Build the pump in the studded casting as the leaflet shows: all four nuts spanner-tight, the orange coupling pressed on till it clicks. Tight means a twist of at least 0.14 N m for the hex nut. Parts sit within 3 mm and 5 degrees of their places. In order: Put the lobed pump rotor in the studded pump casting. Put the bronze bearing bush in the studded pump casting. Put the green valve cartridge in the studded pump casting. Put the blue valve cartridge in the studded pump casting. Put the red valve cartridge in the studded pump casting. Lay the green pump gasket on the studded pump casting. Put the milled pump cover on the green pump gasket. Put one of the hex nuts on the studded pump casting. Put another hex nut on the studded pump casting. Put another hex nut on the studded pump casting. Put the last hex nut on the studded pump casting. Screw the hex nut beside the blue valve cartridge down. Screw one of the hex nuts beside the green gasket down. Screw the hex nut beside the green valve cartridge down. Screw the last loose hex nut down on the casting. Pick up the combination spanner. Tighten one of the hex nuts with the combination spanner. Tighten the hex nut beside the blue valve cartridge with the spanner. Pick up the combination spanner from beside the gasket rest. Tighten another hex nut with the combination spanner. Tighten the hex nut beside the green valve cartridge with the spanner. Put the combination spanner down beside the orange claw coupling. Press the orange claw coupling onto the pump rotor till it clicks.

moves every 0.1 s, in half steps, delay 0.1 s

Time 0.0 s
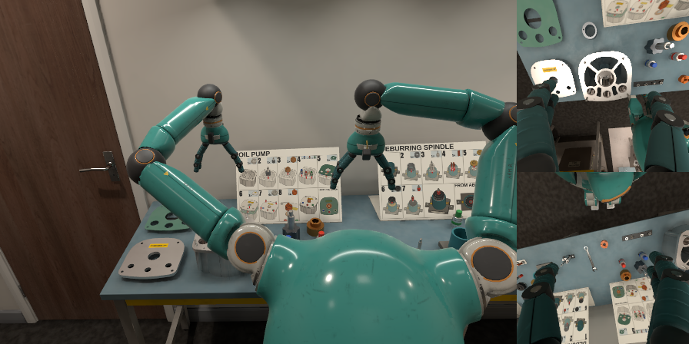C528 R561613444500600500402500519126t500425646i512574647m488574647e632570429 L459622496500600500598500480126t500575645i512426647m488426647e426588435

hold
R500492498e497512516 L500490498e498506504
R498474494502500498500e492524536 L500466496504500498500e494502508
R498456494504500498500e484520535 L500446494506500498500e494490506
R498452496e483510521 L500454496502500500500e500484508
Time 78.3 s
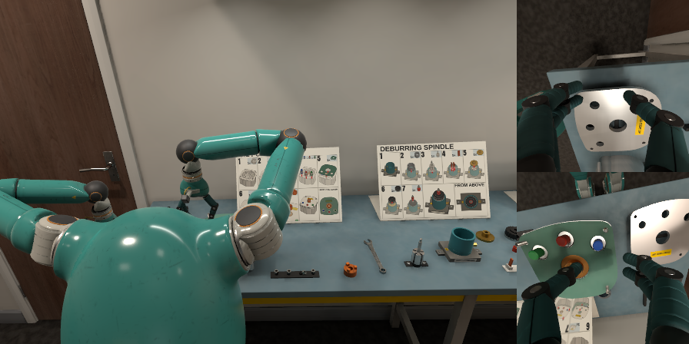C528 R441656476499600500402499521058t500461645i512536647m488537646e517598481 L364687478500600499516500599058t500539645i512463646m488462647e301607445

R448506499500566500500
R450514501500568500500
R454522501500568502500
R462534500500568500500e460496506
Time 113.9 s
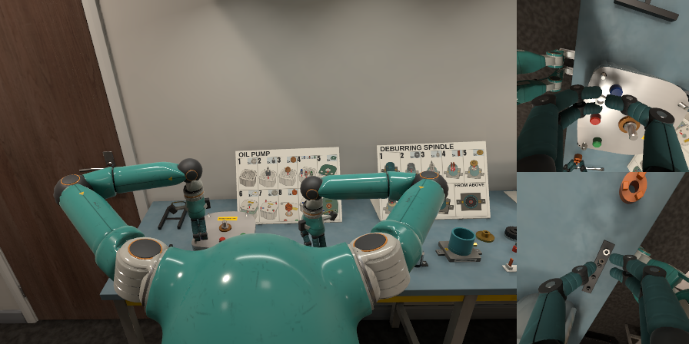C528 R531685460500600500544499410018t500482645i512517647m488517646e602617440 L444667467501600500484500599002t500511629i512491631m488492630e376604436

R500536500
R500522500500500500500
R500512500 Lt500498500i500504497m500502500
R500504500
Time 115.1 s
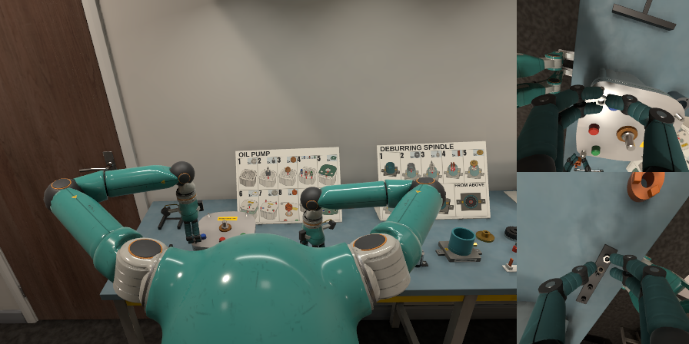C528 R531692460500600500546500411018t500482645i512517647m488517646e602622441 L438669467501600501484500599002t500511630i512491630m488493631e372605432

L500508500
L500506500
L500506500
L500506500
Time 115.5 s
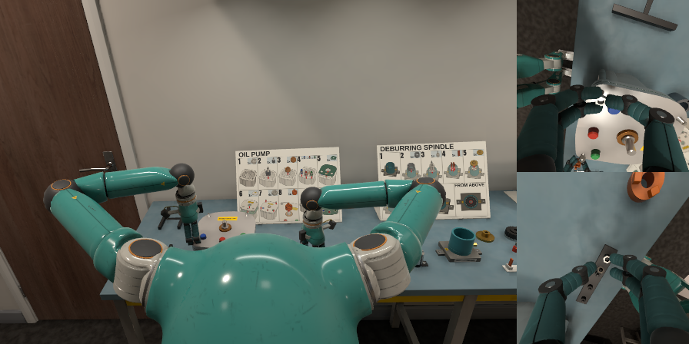C528 R531692460500600500546499411018t500482645i512517647m488517646e602622441 L438670467501600501484500599002t500511630i512491630m488493631e371605432

L500506500
L500506500
L500504500
L500504500
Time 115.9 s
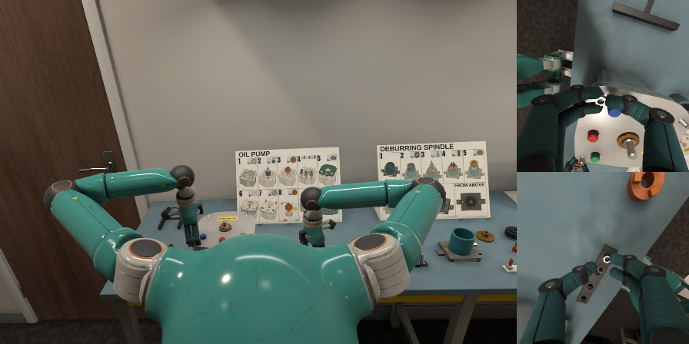C528 R531692460500600500546499411018t500482645i512517647m488517646e602622441 L438672467501600501484500599002t500511630i512491630m488493631e371606432

L500506500e502494500
L500506500
L500504500
R500502500 L500506500500500498500
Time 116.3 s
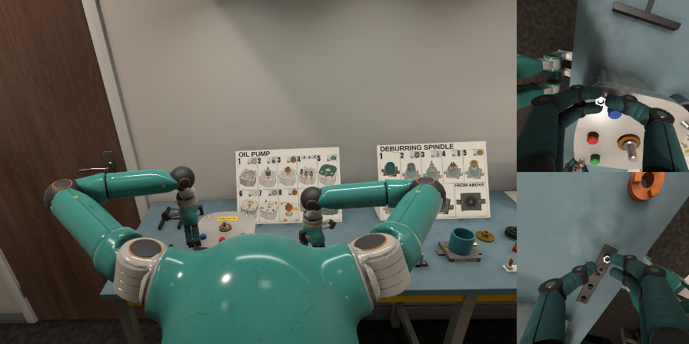C528 R531692460500600500546500411018t500482645i512517647m488517646e602622441 L438673467501600501484500599002t500511630i512491630m488493631e372605432

Li500502499m500502498
hold
hold
Lt500499499i500501500m500501499
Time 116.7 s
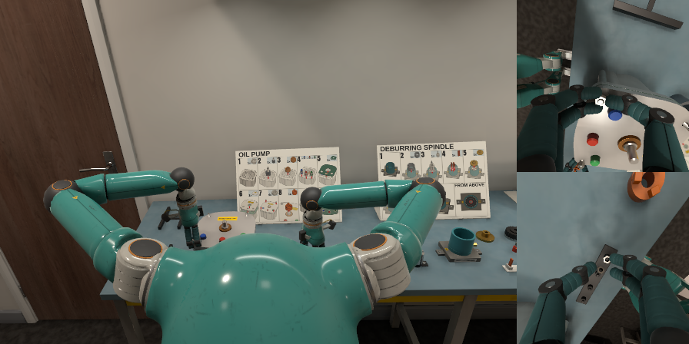C528 R531692460500600500546499411018t500482645i512517647m488517646e602622441 L438673467502600501484500599002t500511630i512491630m488493630e371606432

Lt500500501i500501500m500500501
Lt500502500i500499500m500498501
Lt500503500i500497500m500497501
Lt500504499i500496499m500496499
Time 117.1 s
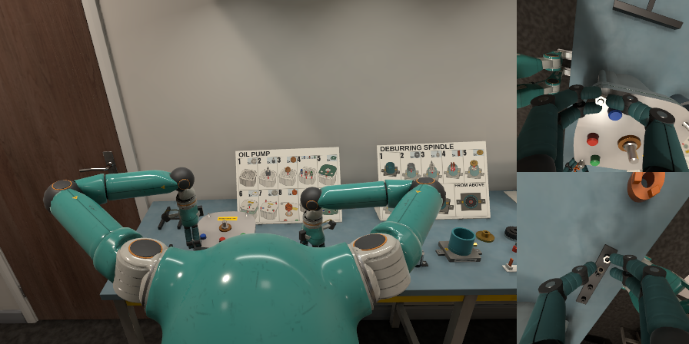C528 R531692460500600500546499411018t500482645i512517647m488517646e602622441 L438673467502600501484500599004t500512630i512490631m488492631e371606432

Lt500506500i500493500m500491500
Lt500504500i500493500m500491499
Li500496500m500494500
Li500499500m500498500
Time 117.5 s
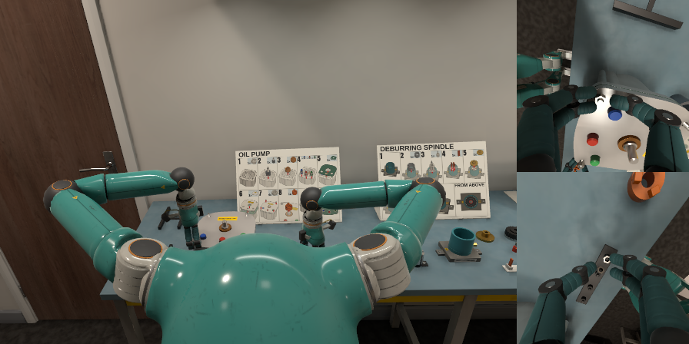C528 R531692460500600500546499411018t500482645i512517647m488517646e602622441 L438673467502600501484500599017t500518630i512483630m488483631e371606432

hold
L500498500
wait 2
L500498500
L500494500
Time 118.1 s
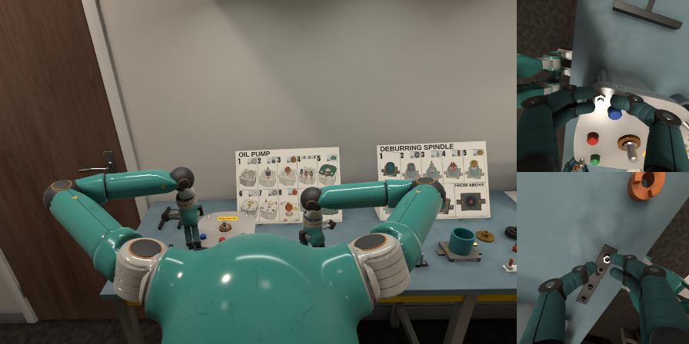C528 R531692460500600500546499411018t500482645i512517647m488517646e602622441 L438673467502600501484500599018t500518630i512483630m488483631e371605432

L500488500
L512480505500502500500
L533472512500504500500
L559466520500512502500
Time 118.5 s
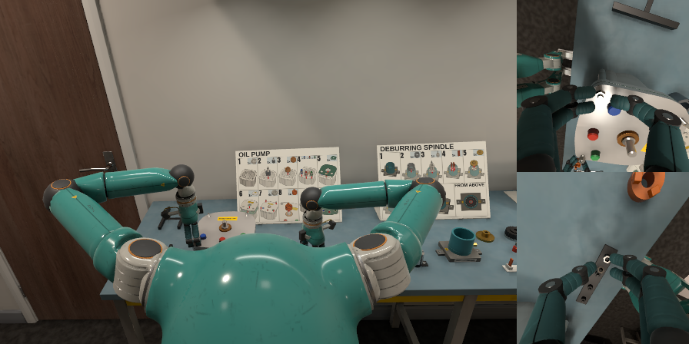C528 R531692460500600500546499411018t500482645i512517647m488517646e602622441 L439670467502600501485499599018t500518630i512483630m488483631e372605432

L580466529500522502500
L592466534500528502500
L596466534500530502500
L588468531500528502500
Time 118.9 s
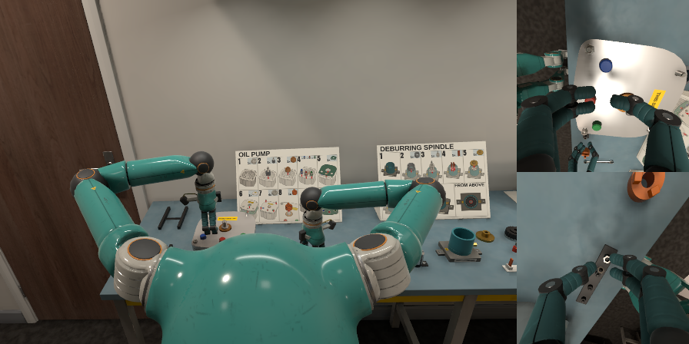C528 R531692460501600500546499411018t500482645i512517647m488517646e602622441 L455663473501600500500500600018t500518630i512483630m488483631e385604445

L579472527500524500500
L563478522500518500500e561486526
L545484515500510500500
L529490510502504500500
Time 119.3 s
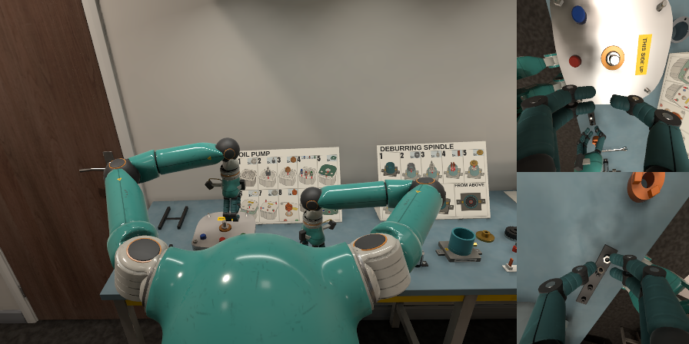C528 R531692460500600500546499411018t500482645i512517647m488517646e602622441 L472657479500600499518501598018t500518630i512483630m488483631e402602454

L516496507
L506498504
hold
hold
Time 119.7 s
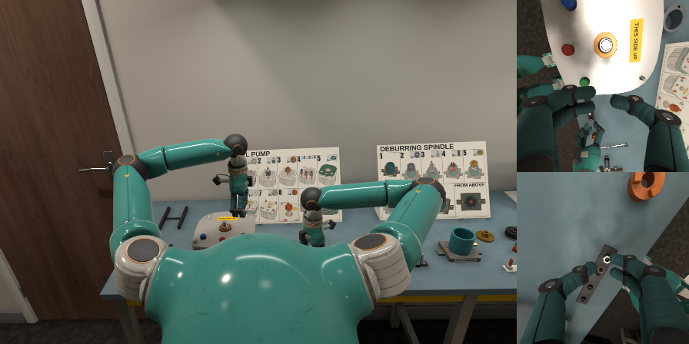C528 R531692460500600500546499411018t500482645i512517647m488517646e602622441 L476655481500600500520500598018t500518630i512483630m488483631e406601456

R500516496502498500500
R500530492
R500532492
R500524498
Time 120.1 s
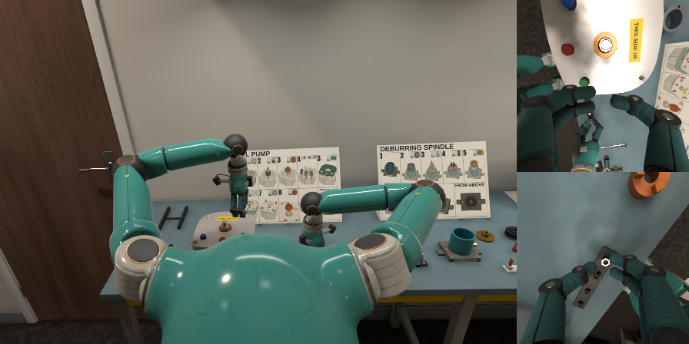C528 R531696459500600500547500412018t500482645i512517647m488517646e602624440 L476655481500600500519500598018t500518630i512483630m488483631e406601456

R500518500
R500512500
R500506500
hold
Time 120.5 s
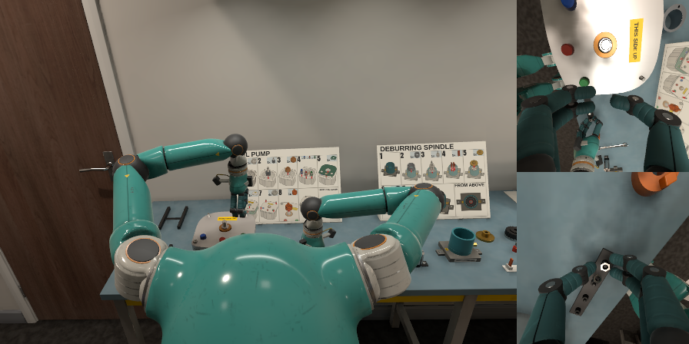C528 R531700459500600500547500412018t500482645i512517647m488517646e602626440 L476655481500600500519500598018t500518630i512483630m488483631e406601456

hold
Rt500504500i500496500m500496500
Ri500495500
Rt500504500i500495500m500496500
Rt500504500i500495500m500495500
Rt500504500i500495500m500495500
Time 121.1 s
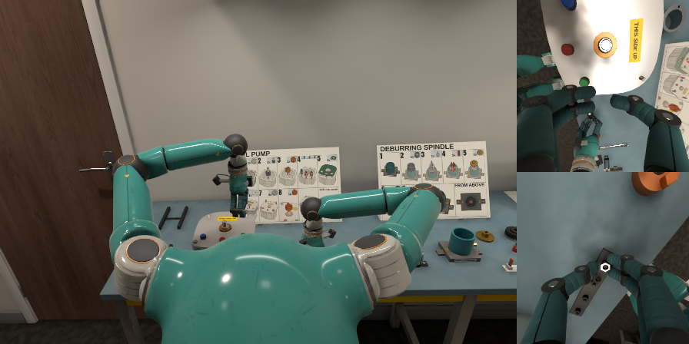C528 R531700459500600500547500412011t500486645i512513647m488514646e602627440 L476655481500600500519500598018t500518630i512483630m488483631e406601456

Rt500504500i500495500m500495500
Rt500505500i500495500m500495500
Rt500499500i500499500m500495500
Rm500494500
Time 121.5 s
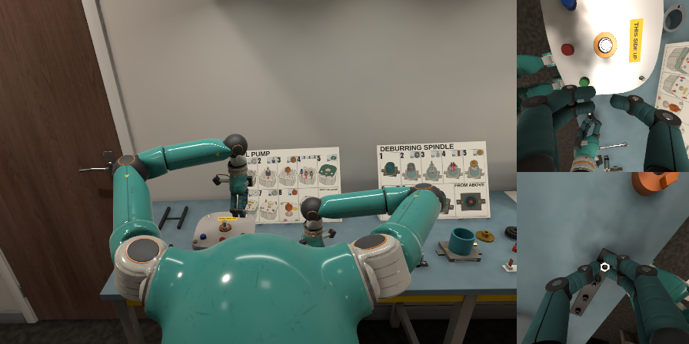C528 R531700459500600500547500412003t500489646i512509647m488510647e602626440 L476655481500600500519500598018t500518630i512483630m488483631e406601456

Rt500504498i500496498m500497498
Rt500507497i500495498
R500494502t500507498i500496498m500499498
R500488500i500497499m500498499
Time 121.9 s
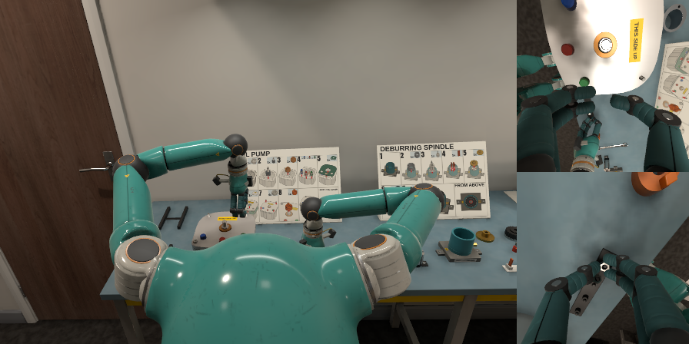C528 R531700459500600500547500412002t500489645i512508647m488509647e602626440 L476655481500600500519500598018t500518630i512483630m488483631e406601456

R500484500t500504499m500497499
R500482500i500496499
R500480500
R500476498m500496498
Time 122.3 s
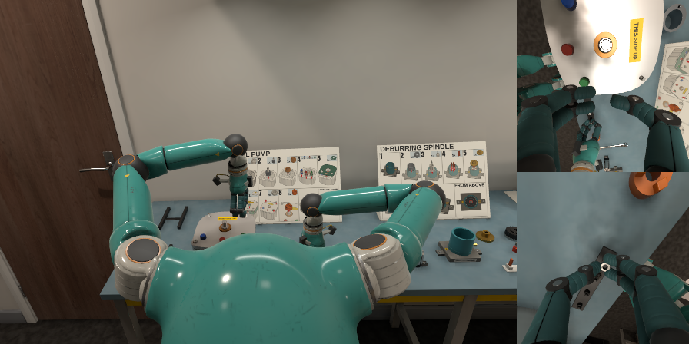C528 R531696459500600501547500412002t500490646i512509647m488509647e602625440 L476655481500600500519500598018t500518630i512483630m488483631e406601456

R498458500
R498438502500502500500t500505498
R502418504500518500500
R508406508500534502500i500495498
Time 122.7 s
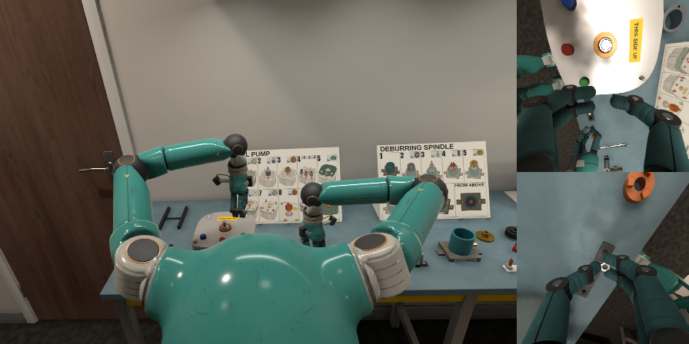C528 R531685459500600501545500411002t500489646i512509647m488509646e603620440 L476655481500600500519500598018t500518630i512483630m488483631e406601456

R522410527500544502500
R539426548498548500500t500506498m500496499 L506502496
R552446565498548500500e513466483 L527508488
R558460574500548500500 L551514477
